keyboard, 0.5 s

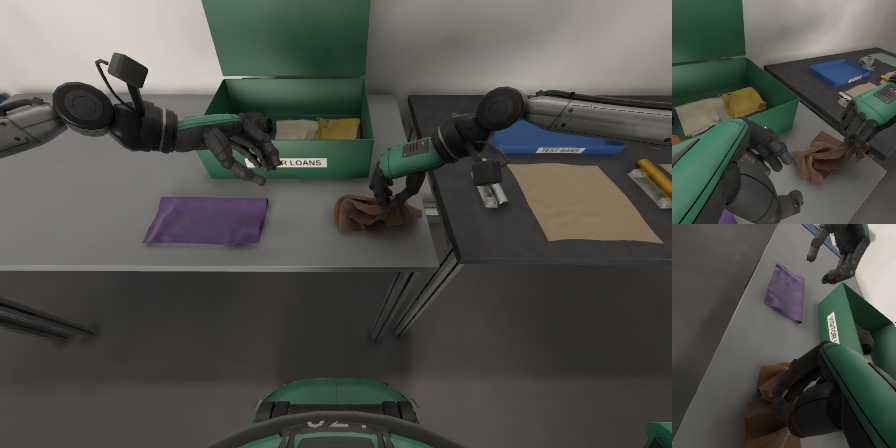R 105 369 321, -3 100 -1, -97 -2 22, 0, tips 16 44 122, 21 57 125, 4 55 124, -13 52 122, -28 54 109. L -118 292 329, 66 71 -26, -37 0 -93, 30, tips 15 -25 124, 21 -69 125, 4 -69 125, -13 -70 121, -28 -72 109. Base. Head 0 46. Camera 474, 0 81 59, 100 0 0

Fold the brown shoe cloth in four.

R> a14 r49 w8 k1 e4 l1
